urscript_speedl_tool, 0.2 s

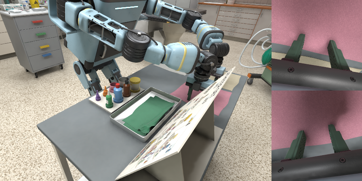R 304 459 640, -1 100 0, 78 1 -63, 47. L 426 459 788, 1 100 0, -78 0 63, 47. Base. Camera 472, 1 54 84, 100 -3 0

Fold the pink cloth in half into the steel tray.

speedl(in_tool([0.000, 0.000, 0.000, 0.00, 0.00, 0.00]), a=5) # right
rq_move(146) # right
speedl(in_tool([0.000, 0.003, 0.001, 0.00, 0.00, 0.00]), a=5) # left
rq_move(152) # left
set_base([0.000, 0.000, 0.00])
